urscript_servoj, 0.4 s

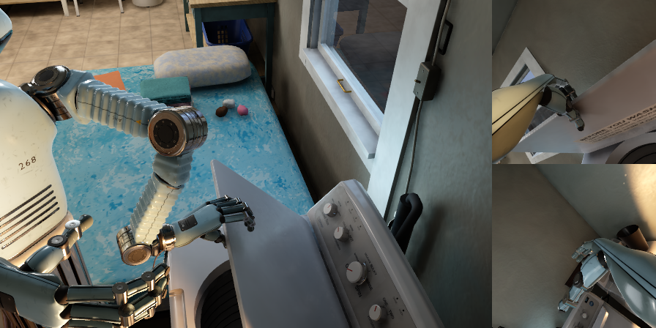R joints 47 38 8 113 -116 70 -91, 551 -98 1631, 3 99 -10, 100 -3 -6, 108, tips 16 23 126, 25 155 127, 7 155 127, -11 156 122, -28 156 103. L joints 91 28 -139 114 -127 116 0, 441 295 1228, 32 50 -80, -43 -68 -59, 54, tips 16 -53 128, 25 -124 128, 6 -124 127, -11 -124 122, -27 -127 106. Torso joints 718. Camera 889 -313 2068, -44 64 -64, 82 57 0
servoj([0.8178, 0.6551, 0.1336, 1.9788, -2.0186, 1.2281, -1.5814]) # right
rq_move(0) # right
set_thumb([0.016, 0.023, 0.126]) # right
set_index([0.025, 0.155, 0.127]) # right
set_middle([0.007, 0.155, 0.127]) # right
set_ring([-0.011, 0.156, 0.122]) # right
set_little([-0.028, 0.156, 0.103]) # right
servoj([1.5868, 0.4929, -2.4179, 1.9949, -2.2116, 2.0182, 0.0030]) # left
rq_move(128) # left
set_thumb([0.016, -0.053, 0.128]) # left
set_index([0.025, -0.124, 0.128]) # left
set_middle([0.006, -0.124, 0.127]) # left
set_ring([-0.011, -0.124, 0.122]) # left
set_little([-0.027, -0.127, 0.106]) # left
set_torso([0.718])

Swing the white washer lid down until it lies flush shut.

servoj([0.8184, 0.6542, 0.1322, 1.9793, -2.0196, 1.2278, -1.5805]) # right
servoj([1.4192, 0.1761, -2.4721, 1.7654, -1.9956, 2.0094, 0.1714]) # left
rq_move(135) # left
set_thumb([0.017, -0.056, 0.128]) # left
